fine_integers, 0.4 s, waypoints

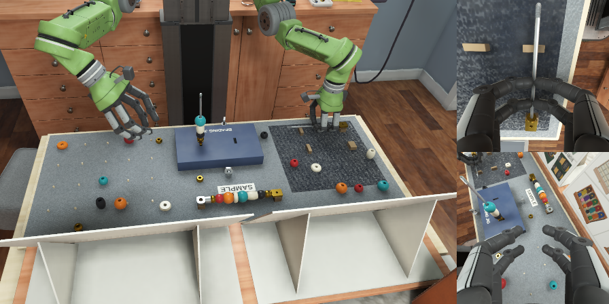R 590 -189 184, 22 61 -76, 94 -34 0, 30, tips 18 -23 147, 18 23 147, -18 23 147, -18 -23 147. L 466 333 26, 0 0 -100, -100 0 0, 0, tips 18 9 130, 18 -7 131, -18 -8 131, -18 8 131. Base. Camera 1249 -132 757, -69 16 -71, 16 99 6
59014,-18903,18401,-21515,-15070,-7919,2980,1844,-2284,14667,1842,2296,14677,-1842,2302,14665,-1842,-2281,14652,46628,33278,2632,22191,-22238,-54,0,1842,873,13021,1842,-705,13068,-1842,-798,13057,-1842,781,13084,0,0,0

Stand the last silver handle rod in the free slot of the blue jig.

58993,-18920,18438,-21518,-15072,-7921,2968,1844,-2362,14669,1842,2282,14681,-1842,2313,14660,-1842,-2290,14647,47291,30030,7321,21294,-21332,1893,0,1842,478,12795,1842,84,12648,-1842,0,12557,-1842,-117,12586,63,-52,-8
